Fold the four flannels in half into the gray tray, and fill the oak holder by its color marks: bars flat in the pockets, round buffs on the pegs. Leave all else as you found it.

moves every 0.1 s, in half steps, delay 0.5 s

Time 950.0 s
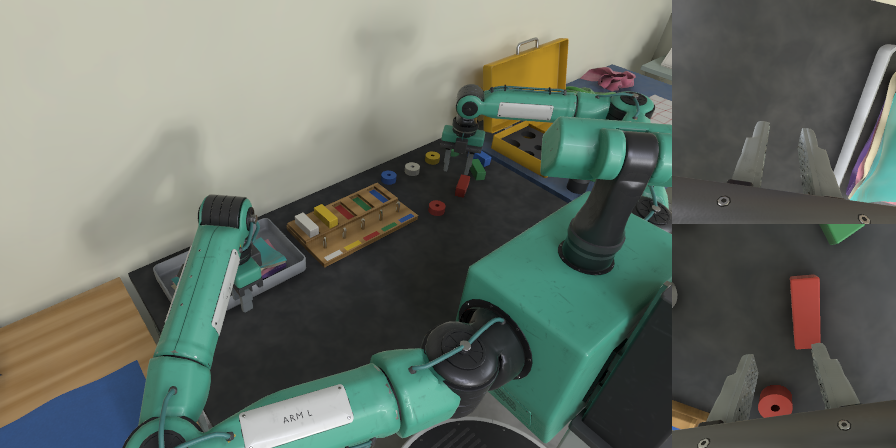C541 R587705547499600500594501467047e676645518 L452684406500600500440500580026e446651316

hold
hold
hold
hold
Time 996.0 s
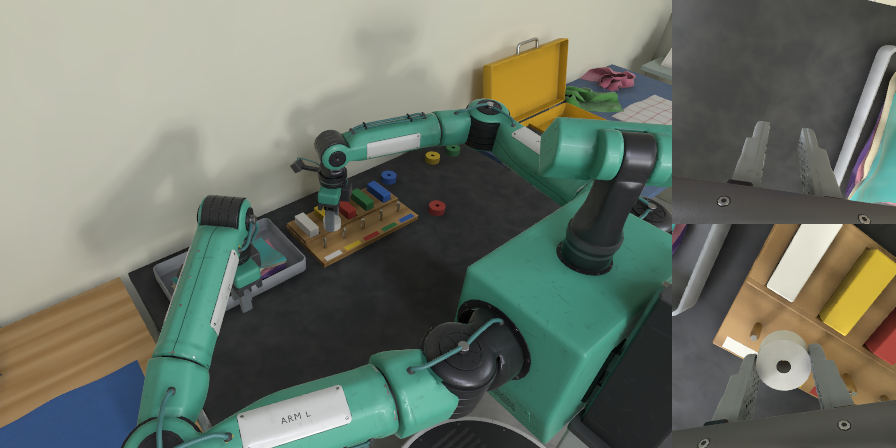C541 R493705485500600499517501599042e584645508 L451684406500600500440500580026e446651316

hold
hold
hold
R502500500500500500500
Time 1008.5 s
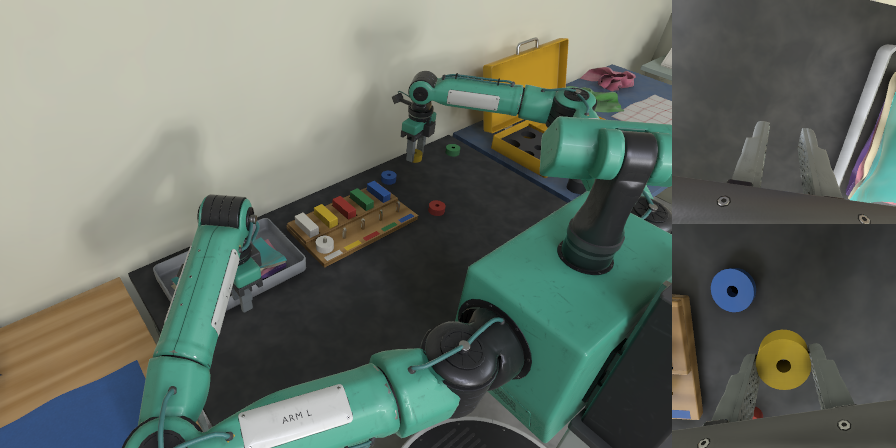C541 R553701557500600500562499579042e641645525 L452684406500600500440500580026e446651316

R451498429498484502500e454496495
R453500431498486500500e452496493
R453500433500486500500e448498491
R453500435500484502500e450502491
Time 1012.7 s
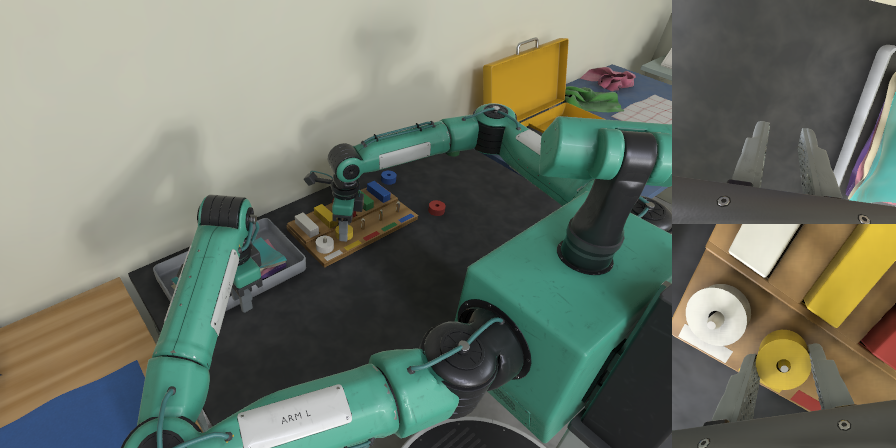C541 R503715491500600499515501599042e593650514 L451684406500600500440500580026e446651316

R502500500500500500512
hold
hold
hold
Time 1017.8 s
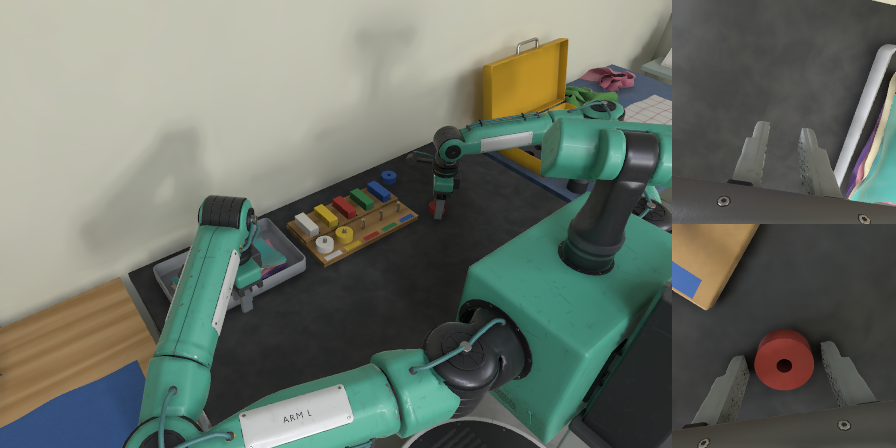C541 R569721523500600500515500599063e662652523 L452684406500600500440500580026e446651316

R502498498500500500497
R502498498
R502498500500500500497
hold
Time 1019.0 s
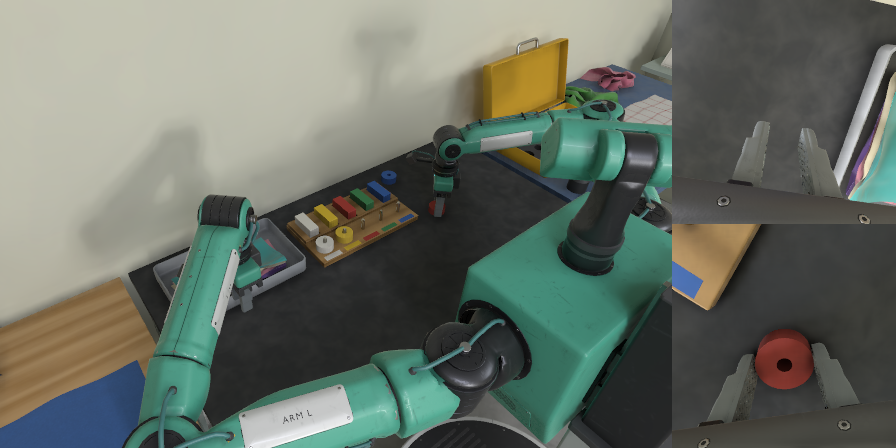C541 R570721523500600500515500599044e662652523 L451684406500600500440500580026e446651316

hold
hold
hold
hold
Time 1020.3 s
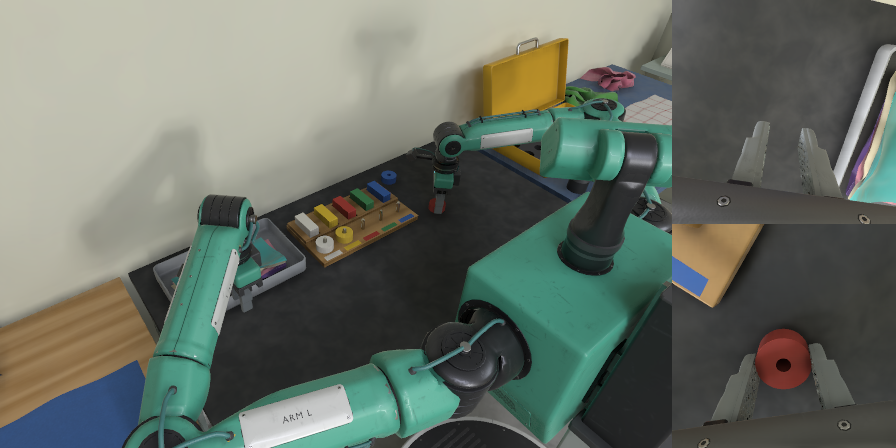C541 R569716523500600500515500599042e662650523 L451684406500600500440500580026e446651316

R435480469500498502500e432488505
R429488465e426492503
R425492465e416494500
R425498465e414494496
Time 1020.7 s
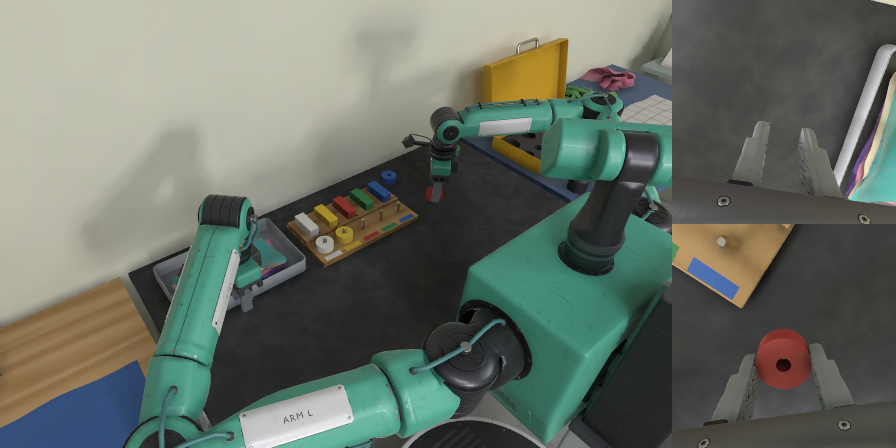C541 R563704520500600500515500599042e654645524 L452684406500600500440500580026e446650316

R429502465
R431504467
R437508471
R441510473
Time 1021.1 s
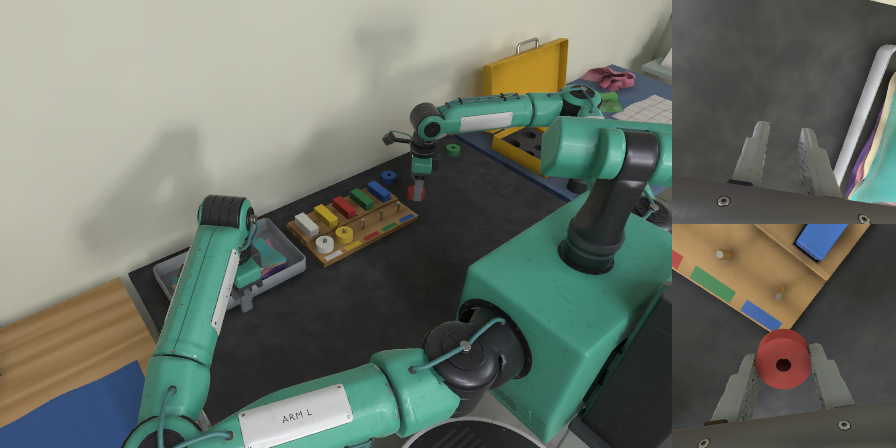C541 R547701513500600500514500599042e638642525 L451684406500600500440500580026e446650315

R448510475
R452512477
R460514481e454506487
R470514485e464504489
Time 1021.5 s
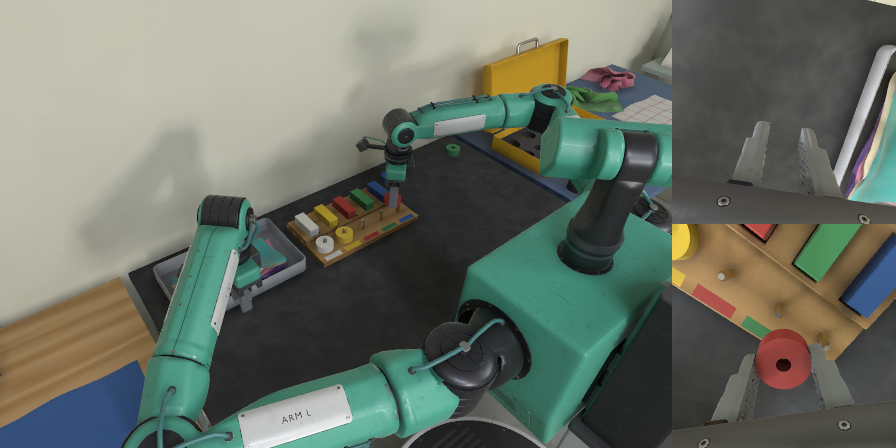C541 R531702506500600500514500599042e622643523 L451684406500600500440500580026e446650316

R484506492
hold
R504498500
hold
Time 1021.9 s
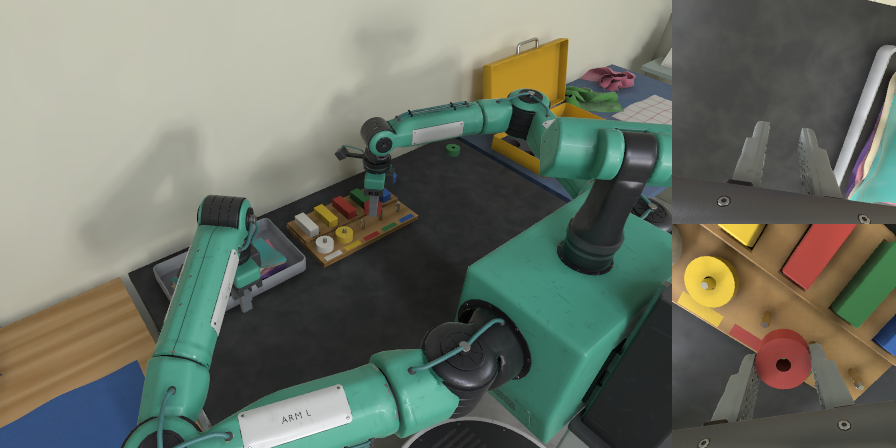C541 R519705501500600500514500599042e610644520 L451684406500600500440500580026e446650316

hold
hold
R502500500
R500502500
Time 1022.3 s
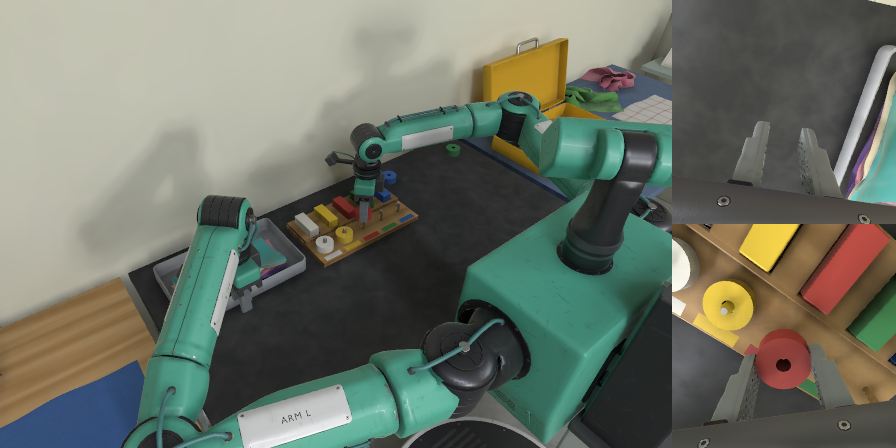C541 R516706500500600500514500599042e608644519 L451684406500600500440500580026e446650316

R500504498
R502506498
R504508500
R504508500
R502508500
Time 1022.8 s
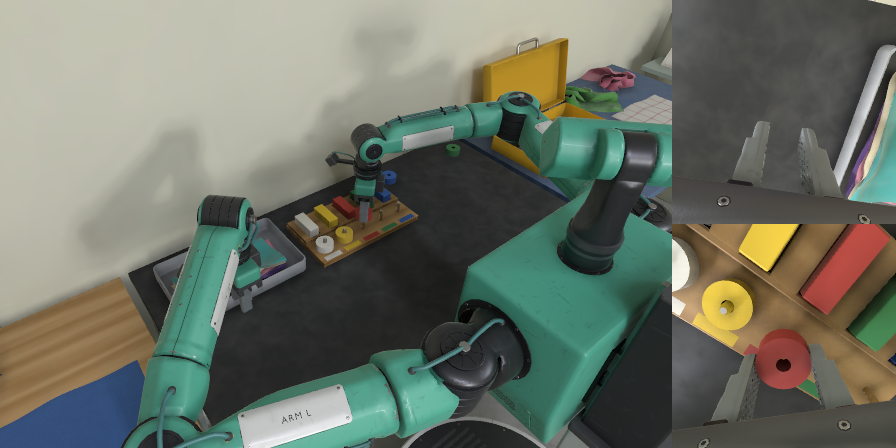C541 R516707500500600500514500599042e607645519 L451684406500600500440500580026e446650316

R502510498
R502512498
R502512500
R502512500
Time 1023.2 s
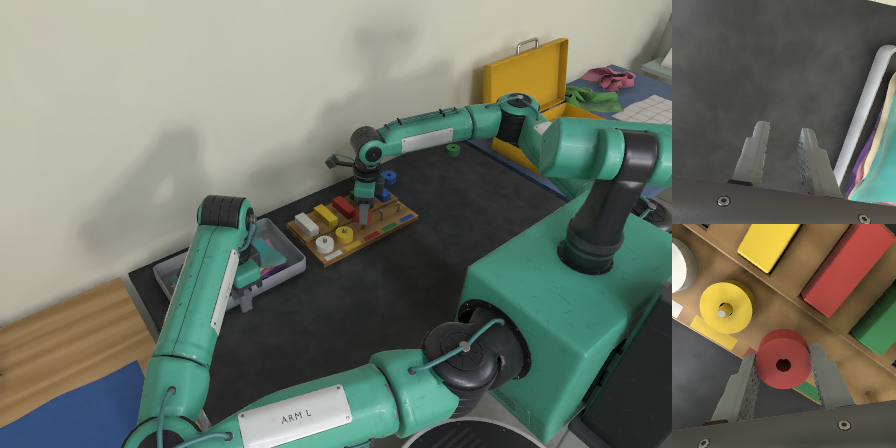C541 R516709500500600500514500599042e607646519 L451684406500600500440500580026e446650316

R502512500
R502512500
R504512500
R504512500
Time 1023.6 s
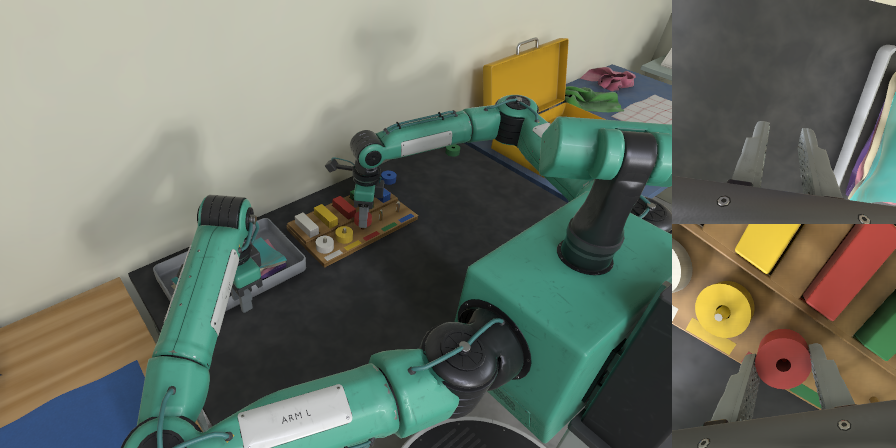C541 R516711500500600500514500599042e607647519 L451684406500600500440500580026e446650316

R502510500
R502508500
R502506498
hold
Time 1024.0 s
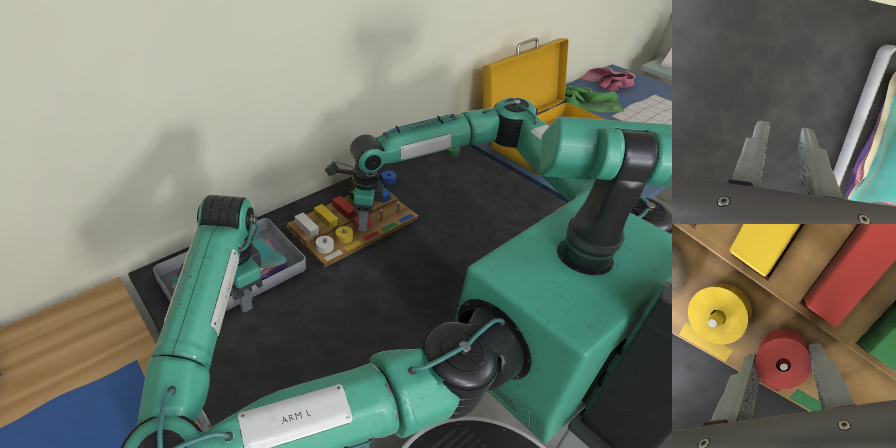C541 R516715500500600500514500599042e607649520 L451684406500600500440500580026e446650316

hold
R502500500500500500511
hold
hold
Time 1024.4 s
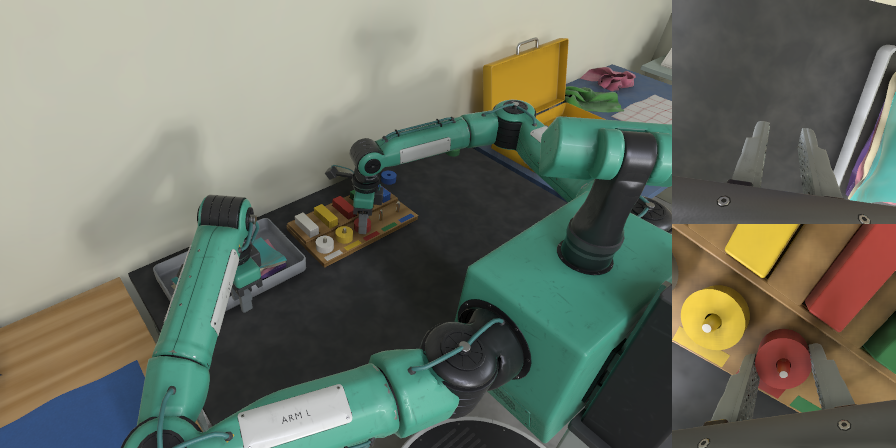C541 R515717500500600500514500599042e607650520 L451684406500600500440500580026e446650316

hold
hold
hold
R504478500
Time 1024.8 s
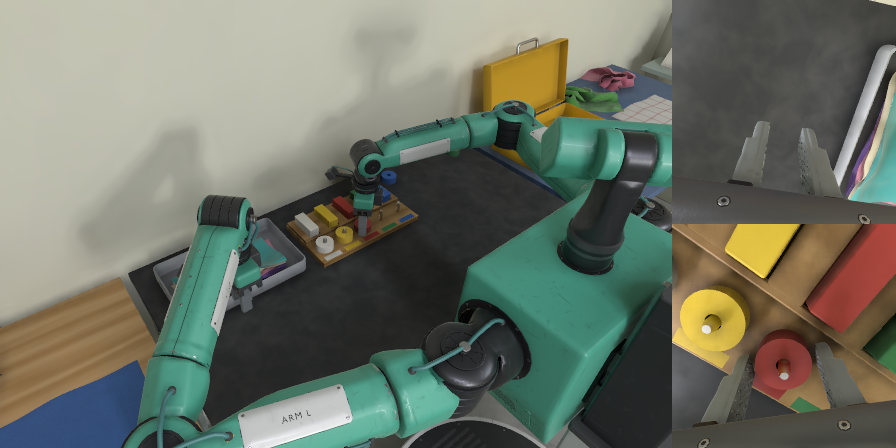C541 R515717500500600500514500599053e606651519 L451684406500600500440500580026e446650316

R504458500e504478500
R504452500500502500500e500474498
R506458504500506500500e506480500
R516462518500508500500e516484504
R531468533500508500500e532488509
R541476545500510500500e540492511
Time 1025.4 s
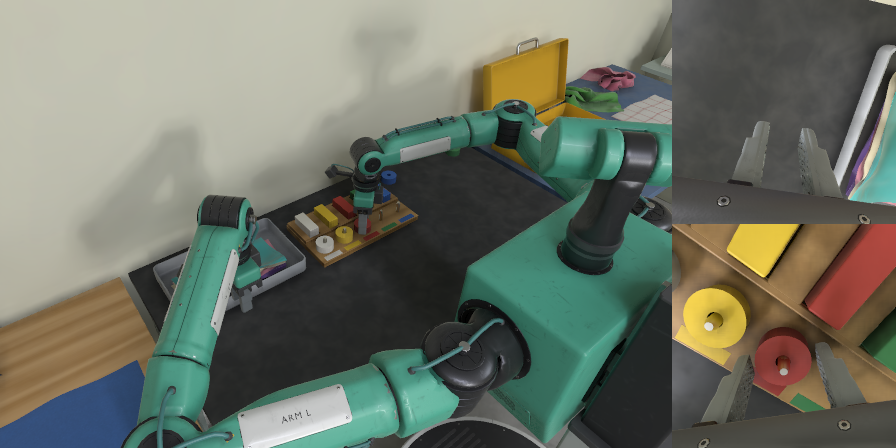C541 R516713500500600500514500599053e607648520 L451684406500600500440500580026e446650316

R545484551500510500503e542494511
R545490555500510500500e546498511
R545492557500512500500e548502511
R549494557500512500500e546502509
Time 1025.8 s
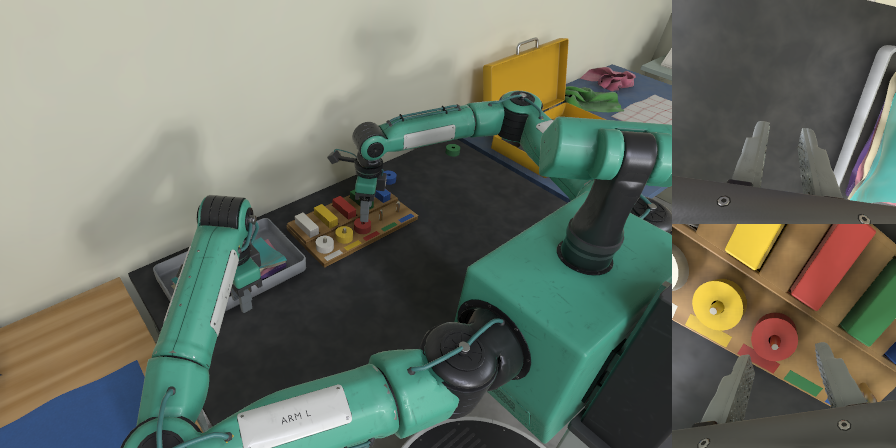C541 R519705504500600500519500598053e611644520 L451684406500600500440500580026e446650316

R551494561500514500500e546498507
R553494565500514500500
R555494567500514500500
R557496567500514500500
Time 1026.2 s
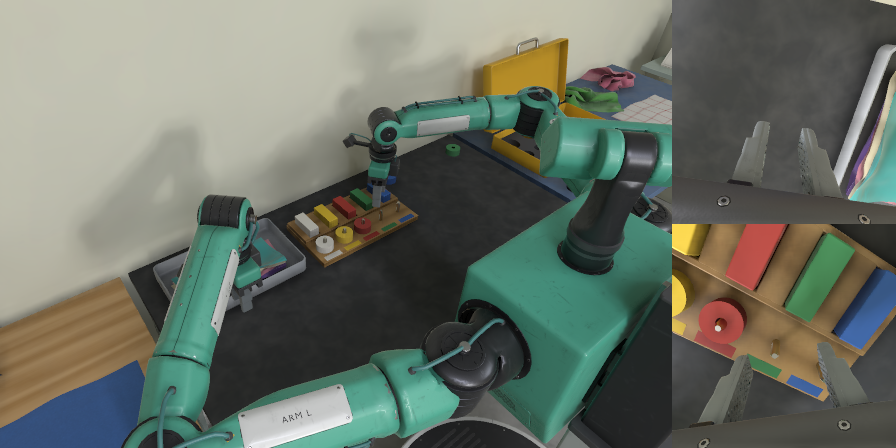C541 R528702516500600500527500596056e622643523 L451684406500600500440500580026e446650315

R557496569500514500503
R557496571500514500500e538500501
R557498571500516500500
R557498571500516500500
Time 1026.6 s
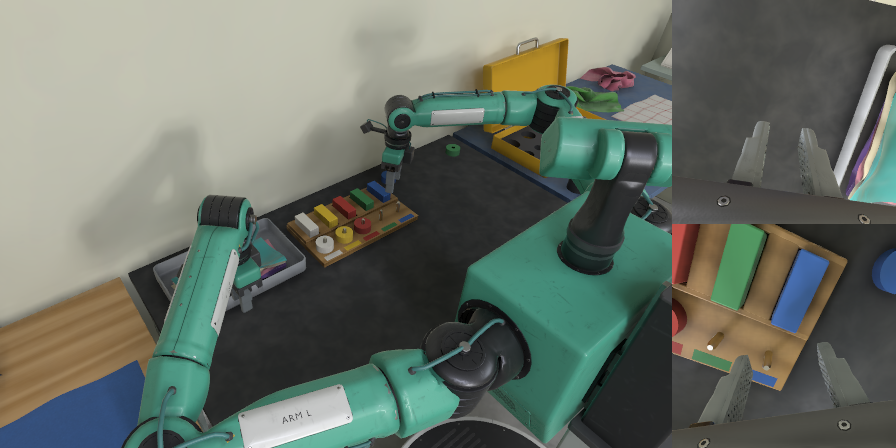C541 R539701530500600500537500593056e633643525 L451684406500600500440500580026e446650315

R559500571500516500500
R557498571502516500500
R557498571502516500500e524498498
R557500569500514500500
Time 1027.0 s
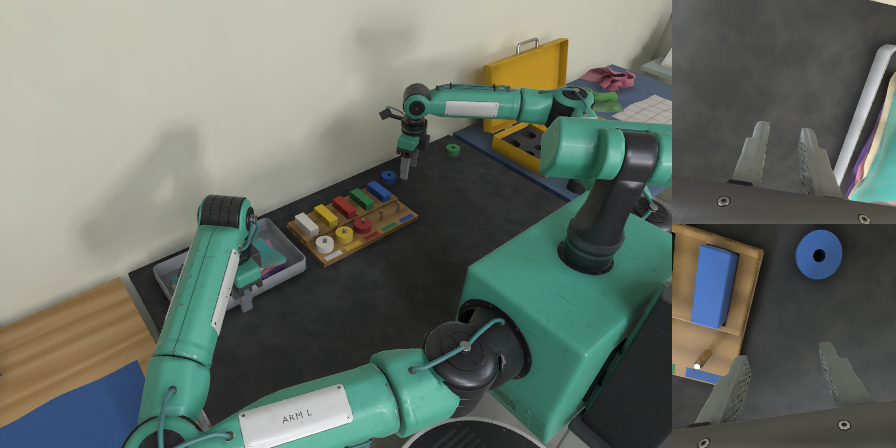C541 R552701545499600499547501588059e644644525 L451684406500600500440500580026e446650315

R555500567500514500500
R555502565500514500500
R553502563502514500503
R549502561502514500500
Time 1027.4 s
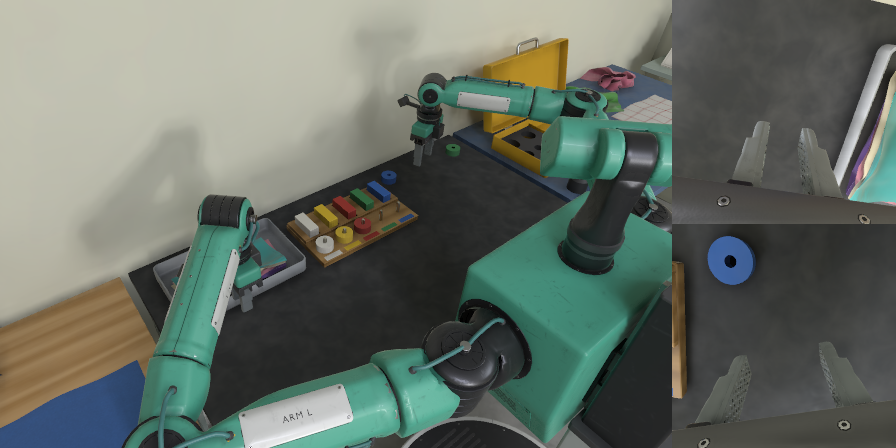C541 R564701561499600500558501581059e651645524 L452684406500600500440500580026e446650315

R547504557500514500500e494502502
R543504553500512500500e490498502
R539502547502512500500
R537504541502512498500
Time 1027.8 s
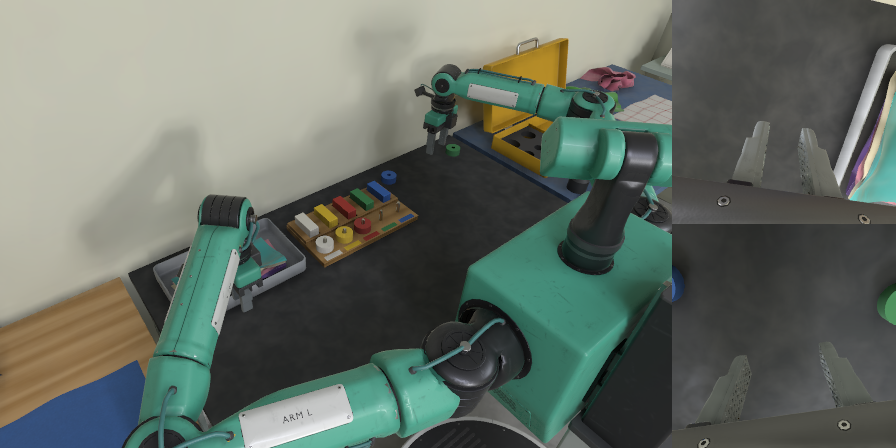C541 R576702576499600500566501575062e655646524 L452684406500600500440500580026e446650315

R535510539500510498500
R529520533500510500500
R525526530502510500500
R523530526502508500500
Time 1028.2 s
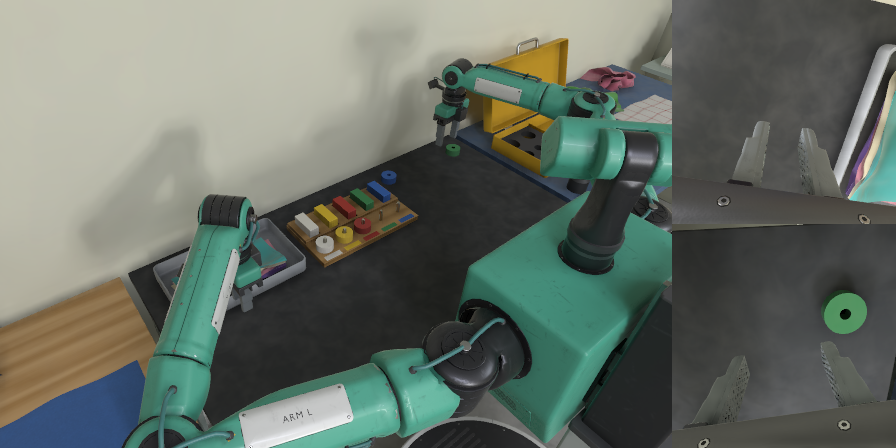C541 R586703588499600500573501568062e655647524 L452684406500600500440500580026e446650315

R518528522500506500500
R510516512
R504504502
hold
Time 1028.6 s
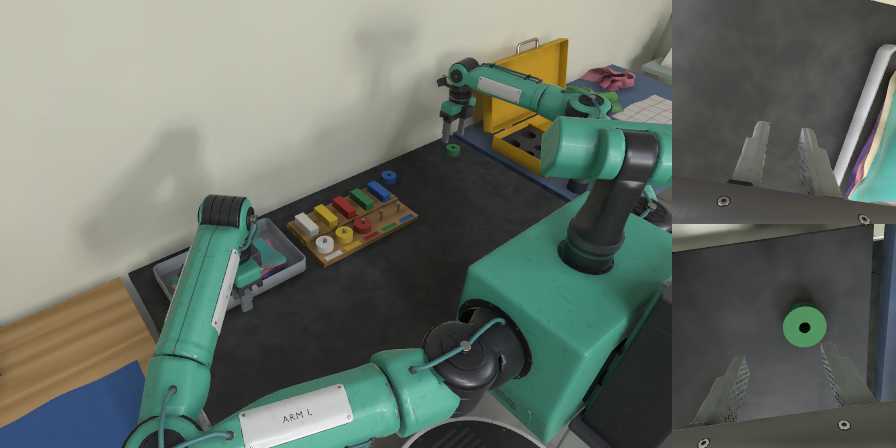C541 R593708597500600500579500562062e653649524 L452684406500600500440500580026e446650315

hold
hold
hold
R500502498
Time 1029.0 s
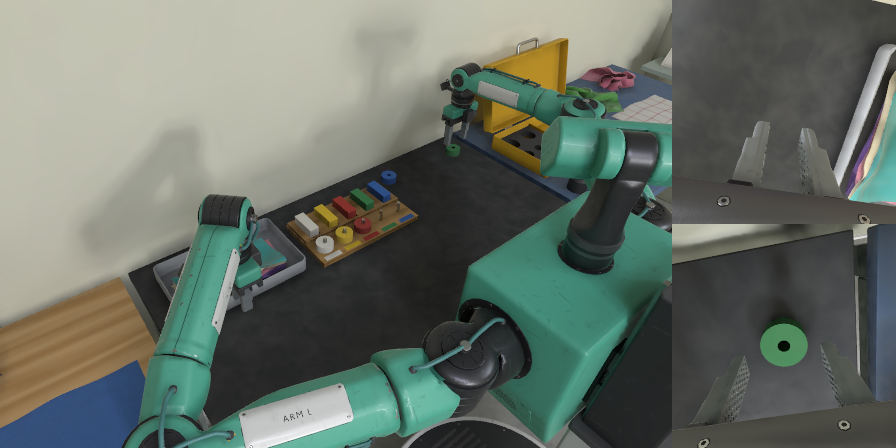C541 R595711599500600499580500560062e651651525 L452684406500600500440500580026e446650315

R500508498
R502516498
R502520498
R502524498
R500526496502500500500
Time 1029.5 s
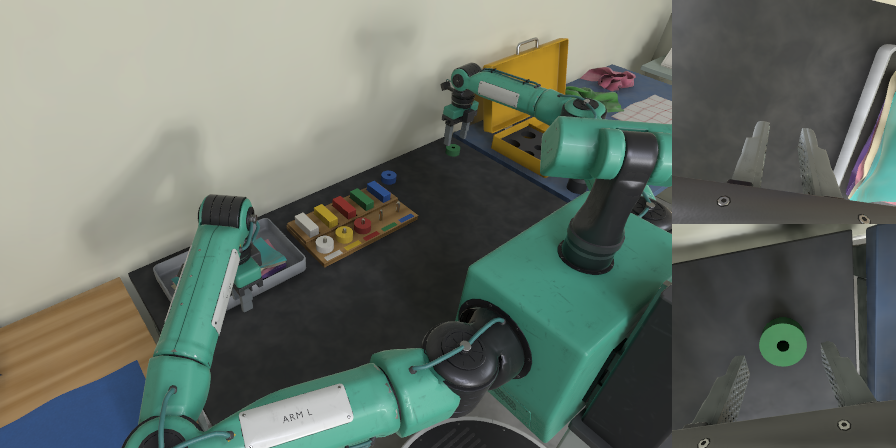C541 R595712599500600500580500560062e651652525 L452684406500600500440500580026e446650315

R500526496e494508502
R502520498e492506502
R502510498e494504502
hold
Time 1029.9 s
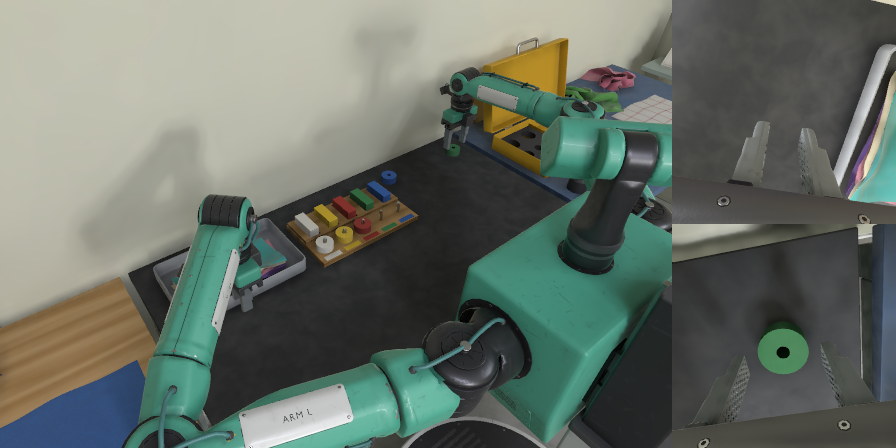C541 R595717599500600500580500560062e651654525 L452684406500600500440500580026e446650315

hold
R500498498500500500497
R500498498500500500496
R500498498500500500497
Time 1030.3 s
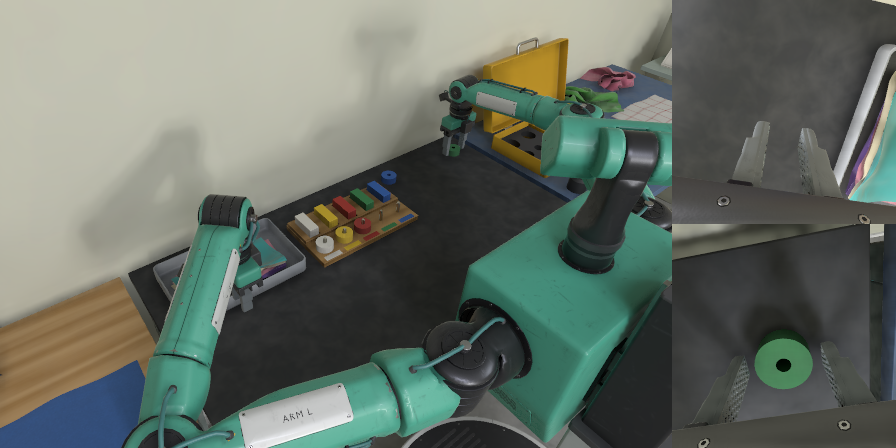C541 R595721599500600500580500560062e652655525 L452684406500600500440500580026e446650315

hold
R502498498500500500497
hold
R502498498500500500497
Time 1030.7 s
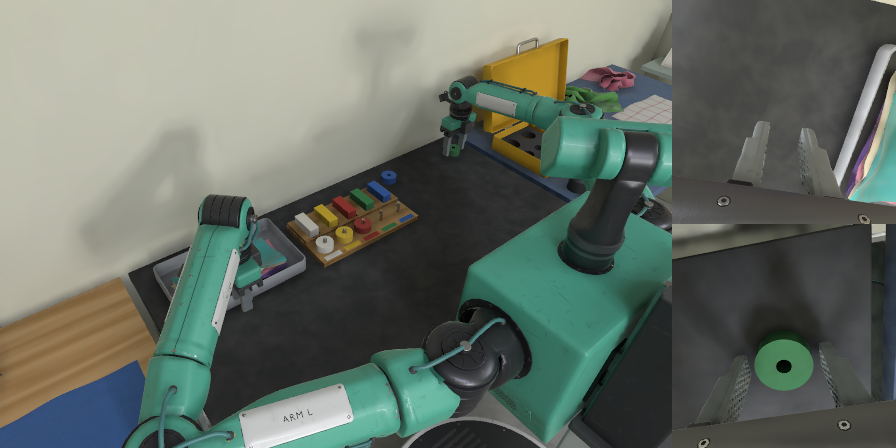C541 R594721599500600500580500560058e651655525 L452684406500600500440500580026e446650315

hold
R502498498500500502497
hold
R502498498500500500497
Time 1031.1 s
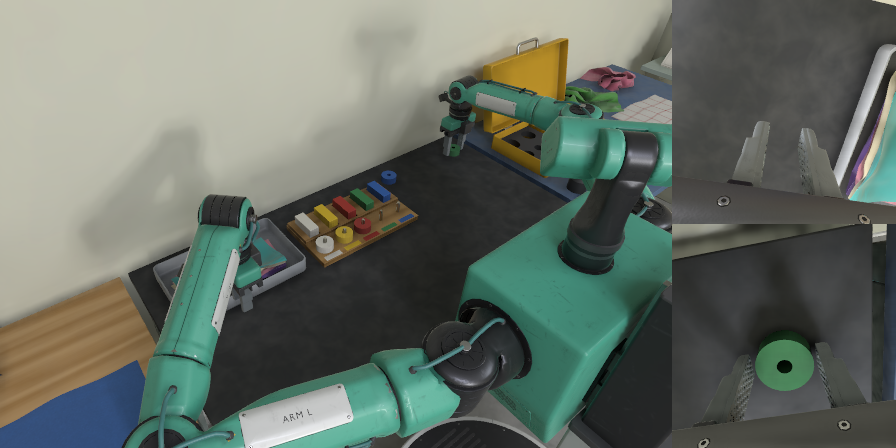C541 R595721599500600500580500560053e651655525 L452684406500600500440500580026e446650315

hold
R500498498500500500497
hold
hold
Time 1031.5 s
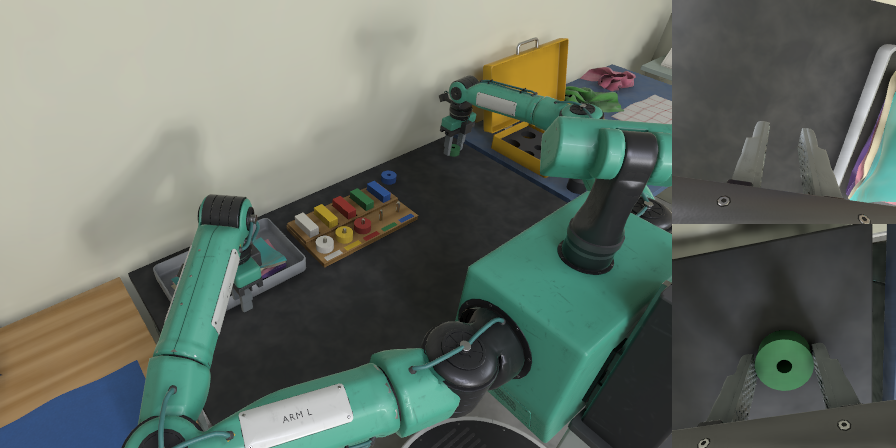C541 R595721599499600500580500560047e652655525 L452684406500600500440500580026e446650315

hold
hold
hold
hold
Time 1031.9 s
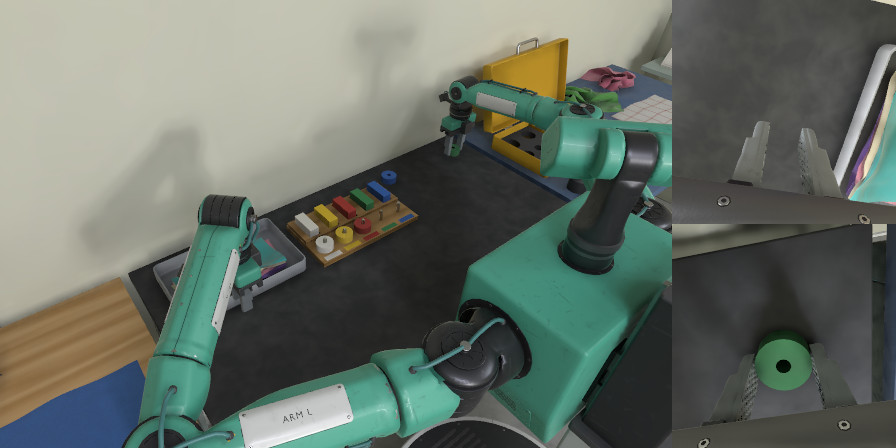C541 R595721599500600500580500560044e651655525 L452684406500600500440500580026e446650315

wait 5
R500480498
R500464496
R500454494502498500500
R498454492500494500500
R492450484500492500500
R481448472500490500500
R475456460500490500500
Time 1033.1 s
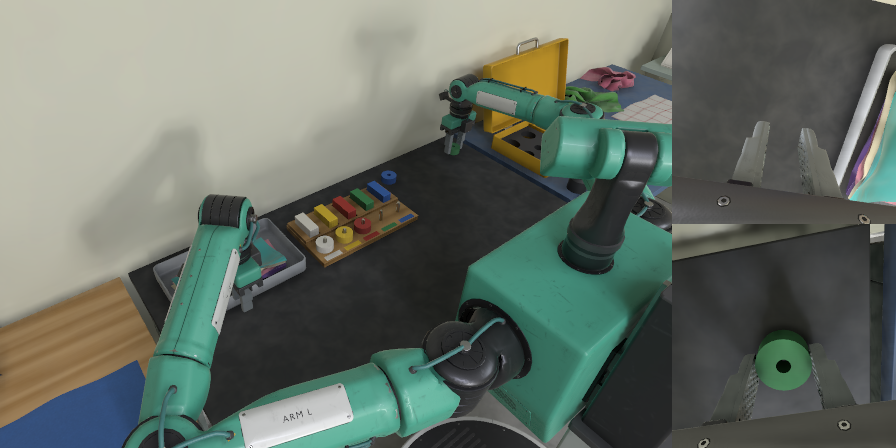C541 R594717599500600500580500560043e652654525 L452684406500600500440500580026e446650315

R471466455500490500500e504478498
R469478453500488500500
R465486449500488500500
R463492445500486500500
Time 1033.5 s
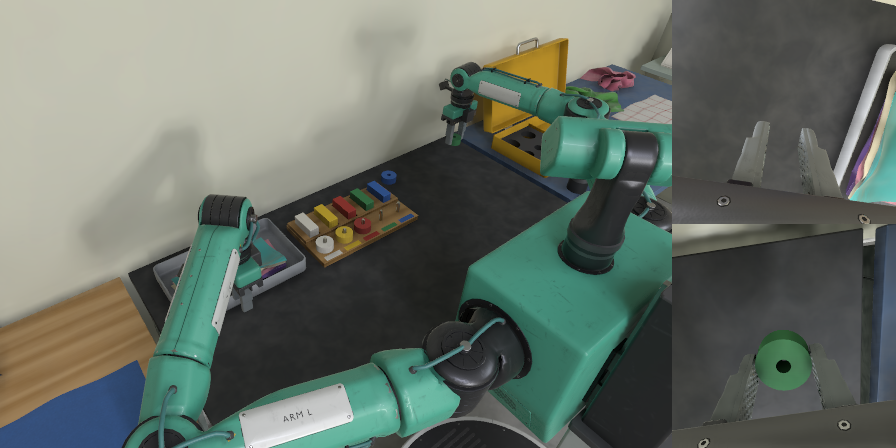C541 R592707596500600500577500564043e654649524 L452684406500600500440500580026e446650315

R459492441498486500500
R455492433498486500500
R451494429500484500500e486496502
R451496429500484500500e482492502
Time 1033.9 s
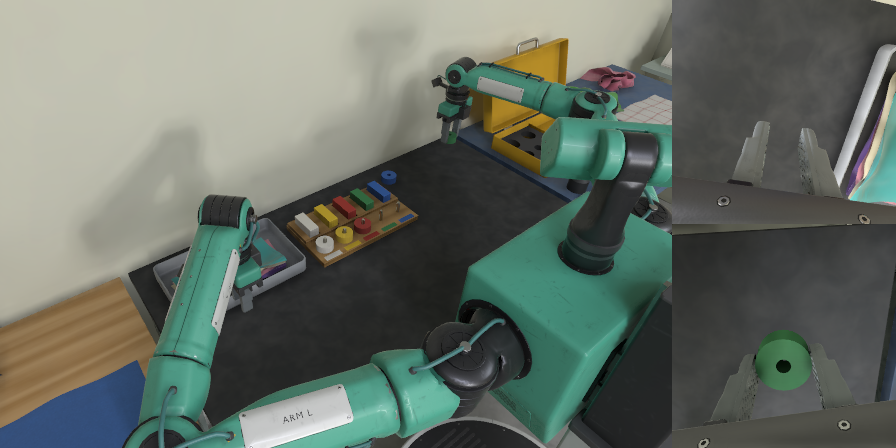C541 R585702585500600501571499571043e656646524 L452684406500600500440500580026e446651316

R449496427500484500500e478492502
R451496425500484500500
R451498427498484500500
R451498429498484500500
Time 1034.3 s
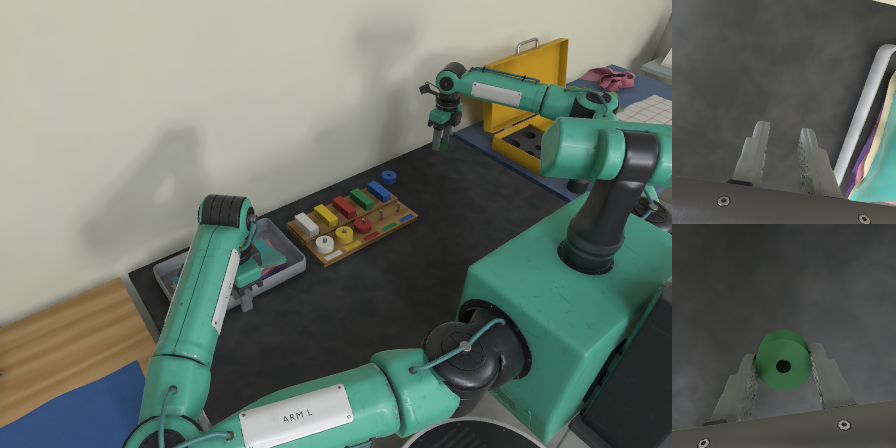C541 R575701572500600501562499578043e656645524 L452684406500600500440500580026e446650316

R453500431500484500500
R453500431500484502500e462494503
R455500433498484502500e464492501
R455498433500484500500
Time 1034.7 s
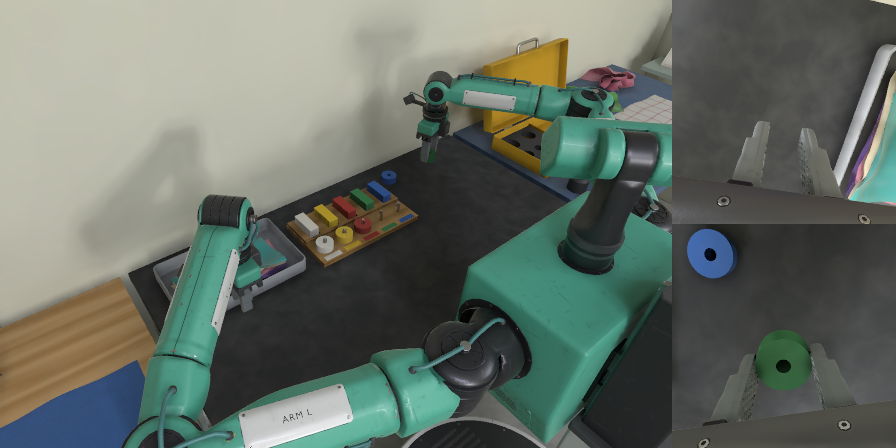C541 R563700556500600501552499585043e651644524 L452684406500600500440500580026e446650315

R455502435500484500500
R457502439500486500500
R461504441500486500500
R463502445500486500500
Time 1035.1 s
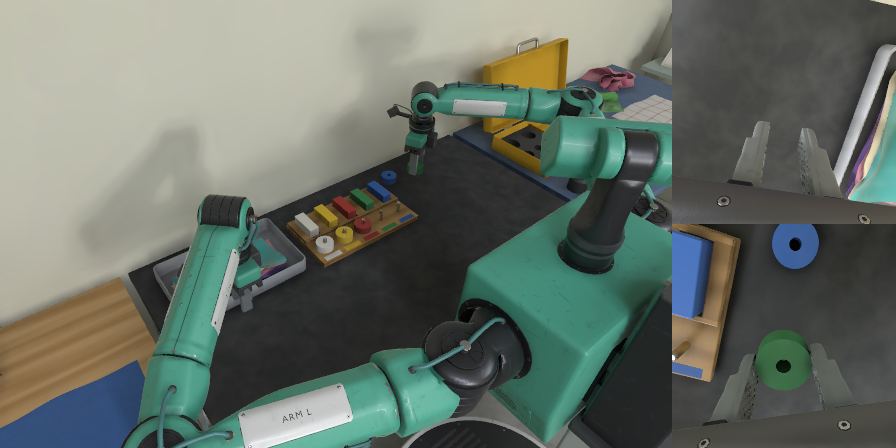C541 R552701541500600500541500591043e645643525 L451684406500600500440500580026e446650315

R465502447498486502500e460498497
R467504451498488502500e464498497
R471506455500490500500e460498495
R473508459500490500500e462504495
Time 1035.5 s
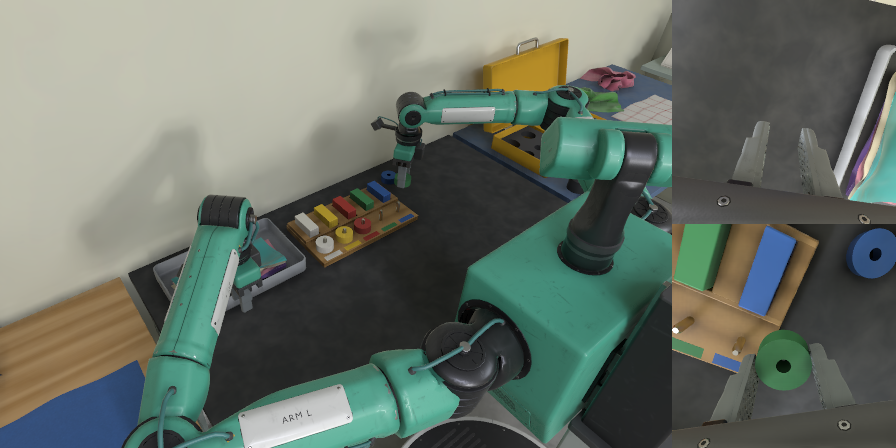C541 R542702527500600501531499595043e635643525 L451684406500600500440500580026e446650316

R475510464500490500500
R477514466500492502500
R481514472500492502500
R492508484
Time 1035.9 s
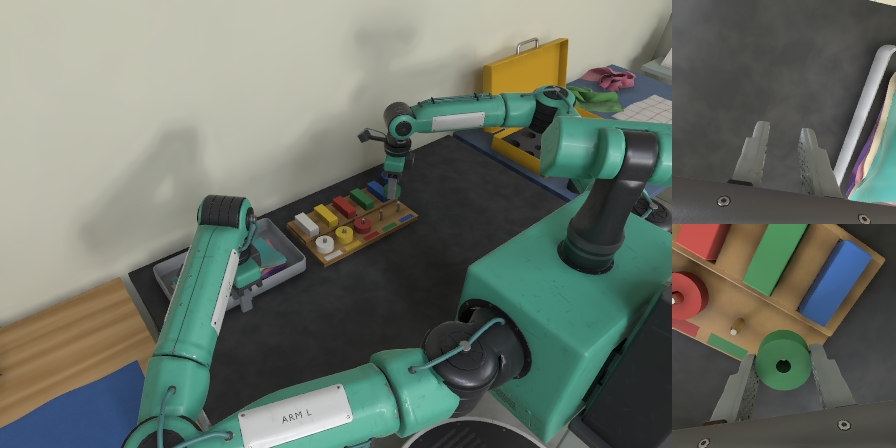C541 R534703516500600500522500598043e627643524 L451684406500600500440500580026e446650315

hold
R504498498
hold
hold
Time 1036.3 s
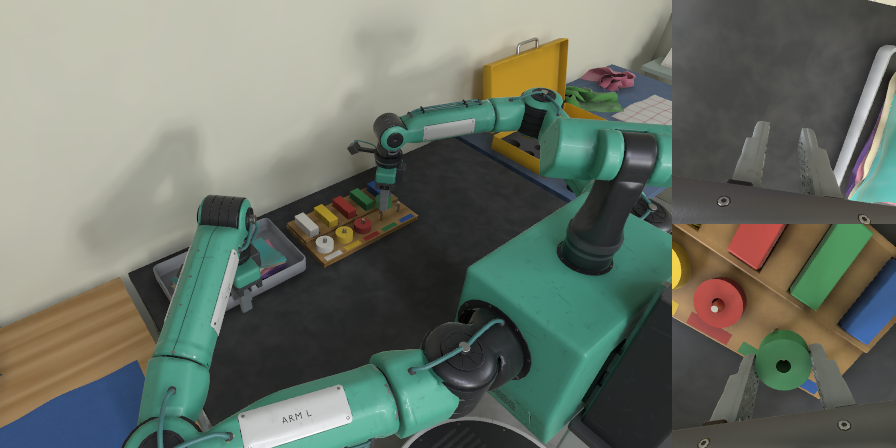C541 R528706509500600500515500599043e621645523 L451684406500600500440500580026e446651316

hold
R502498502
hold
R504498502
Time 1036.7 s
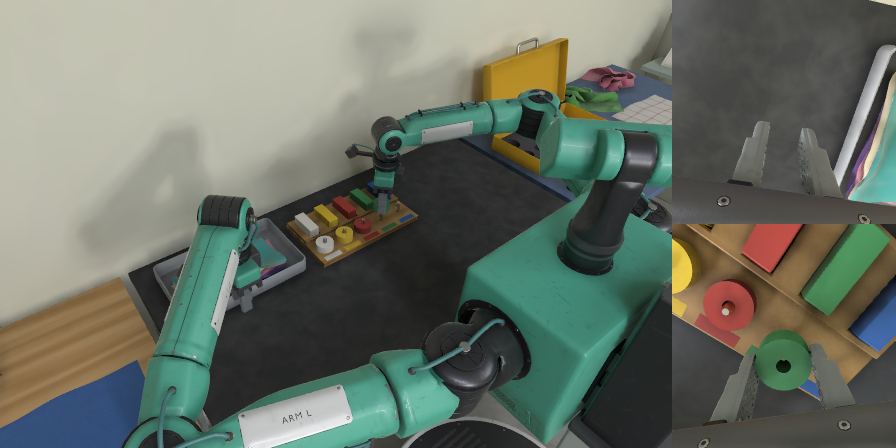C541 R528706508500600500514500599043e621645523 L451684406500600500440500580026e446651316

hold
hold
hold
R502502498
R502504498
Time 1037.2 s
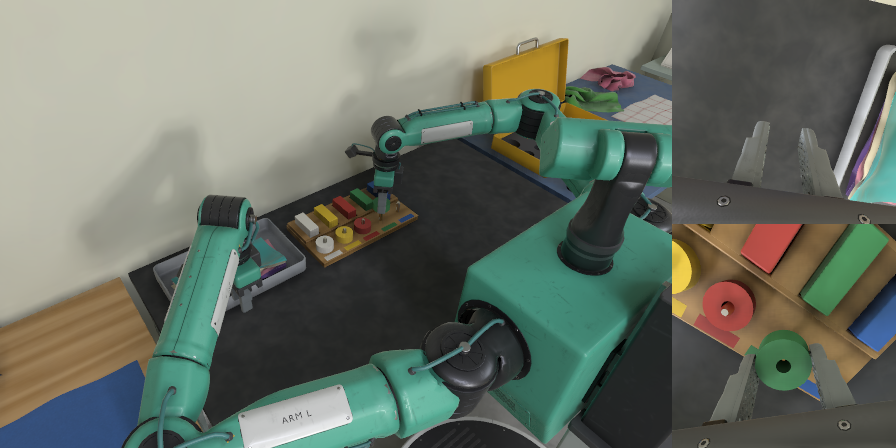C541 R528706509500600500514500599043e621645523 L451684406500600500440500580026e446651316

R502504500
R504504500
R504508500
R502510500
R502510500
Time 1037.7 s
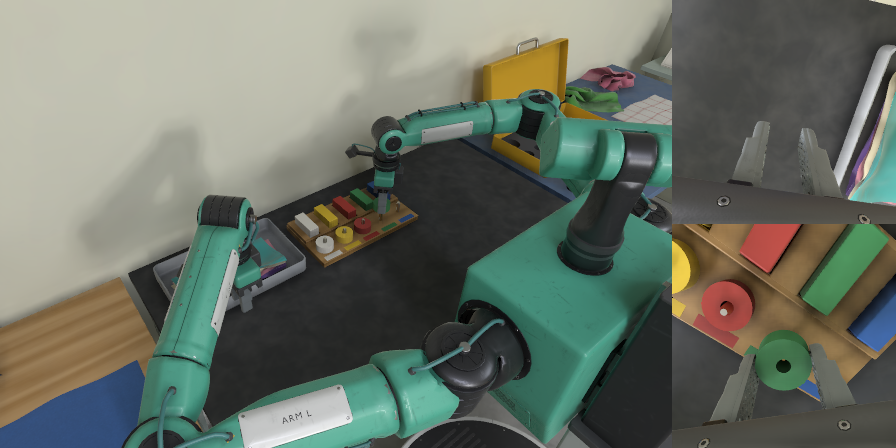C541 R528707509500600500514500599043e621645523 L451684406500600500440500580026e446651316

R502510498
R502510500
R502512500
R504512500
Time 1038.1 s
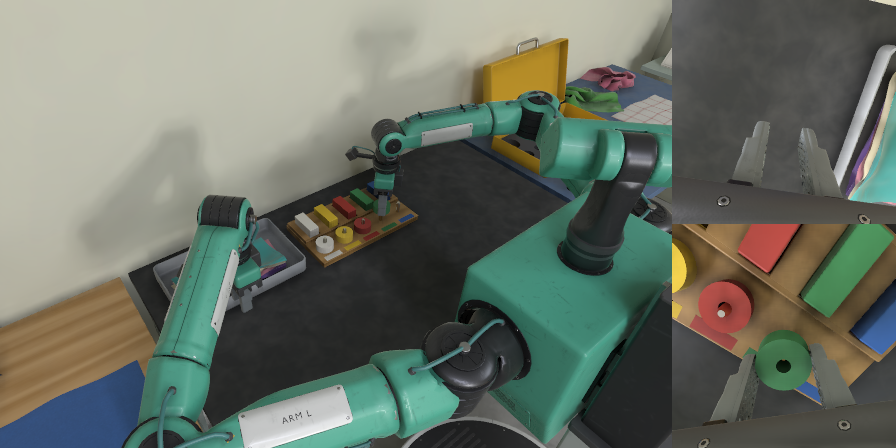C541 R528709509500600500514500599043e621646523 L451684406500600500440500580026e446651316

R504514498
R502514500
R502512500
R502512500
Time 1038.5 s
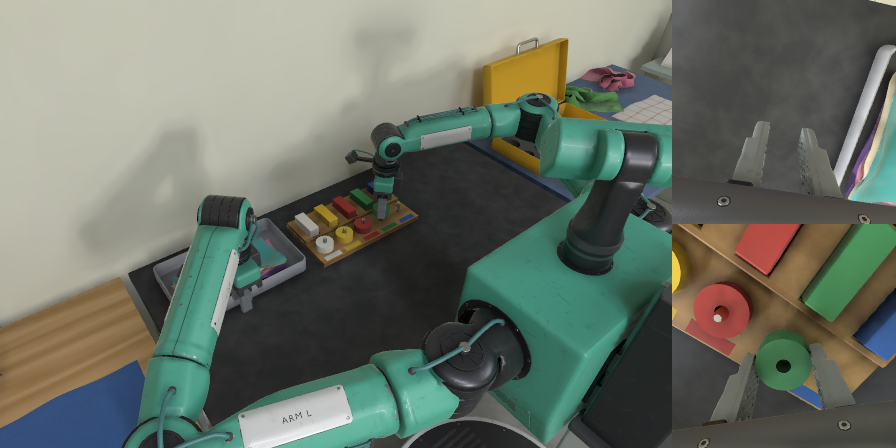C541 R528712509500600500514500599043e621648523 L451684406500600500440500580026e446651316

R504512500
R504508500e492498498
R502504500e492496498
R502500498
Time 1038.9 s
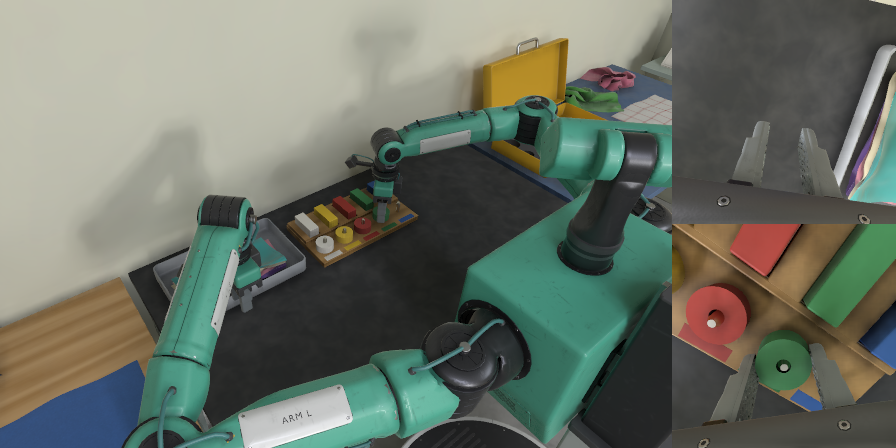C541 R528715509500600500514500599043e620649523 L451684406500600500440500580026e446651316

hold
hold
R502502500
R502502500500500500510
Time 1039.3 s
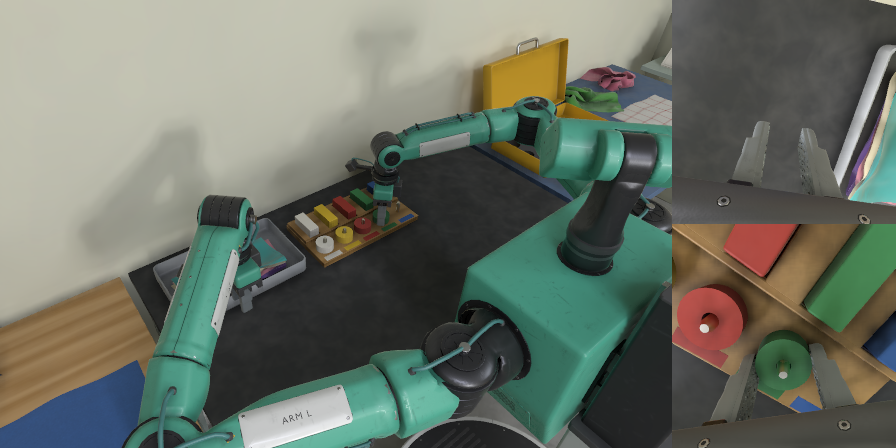C541 R528717509500600500514500599043e620649523 L451684406500600500440500580026e446651316

hold
R502500500
hold
hold
hold
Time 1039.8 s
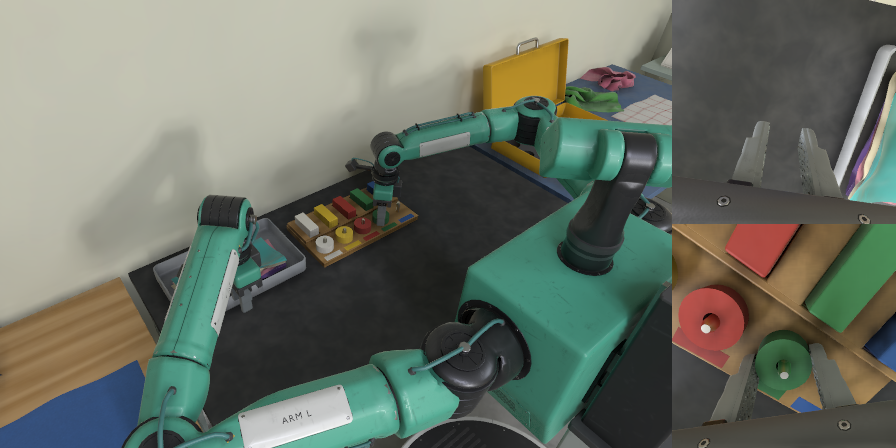C541 R528717509500600500514500599044e620650523 L451684406500600500440500580026e446651316

hold
R504484500
R504470500
R502464500
R502464500
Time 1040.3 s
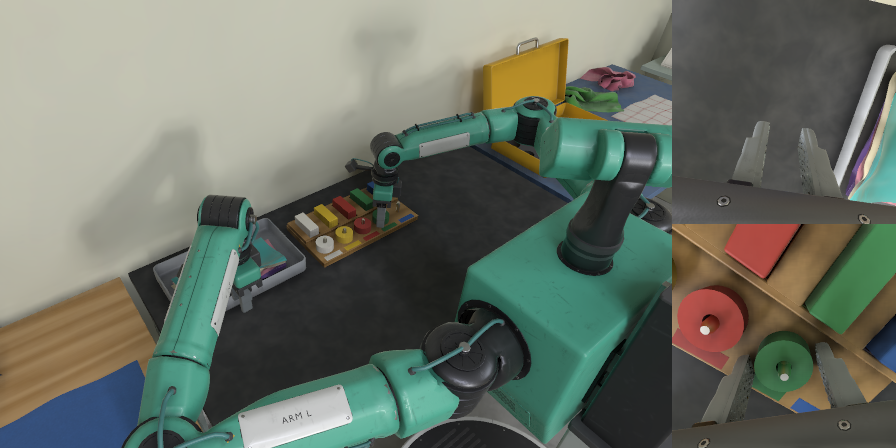C541 R528717509500600500514500599054e620650523 L451684406500600500440500580026e446651316

R504466506500504500500
R504468512500510500500
R509470528500514500500
R511472542500516500503
